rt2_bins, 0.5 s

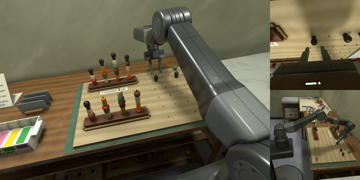R 703 -38 81, -50 5 -87, -10 -100 0, 40. Base. Camera 16 243 533, 77 -16 -61, -27 -96 -9

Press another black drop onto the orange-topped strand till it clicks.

0 128 130 100 128 128 128 162 128 128 128
